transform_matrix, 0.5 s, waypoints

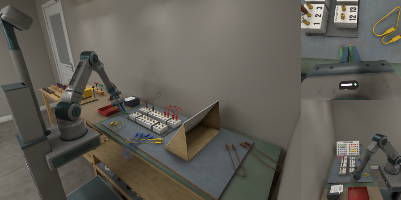R 505 67 53, 6 -61 -79, -100 -10 0, 12. Base. Camera -227 -967 629, 67 65 -36, 68 -73 -4
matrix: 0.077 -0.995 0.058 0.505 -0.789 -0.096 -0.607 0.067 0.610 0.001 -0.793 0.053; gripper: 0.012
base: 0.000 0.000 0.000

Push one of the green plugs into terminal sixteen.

matrix: 0.000 -0.999 0.032 0.485 -0.885 -0.015 -0.465 0.035 0.465 -0.028 -0.885 0.166; gripper: 0.000
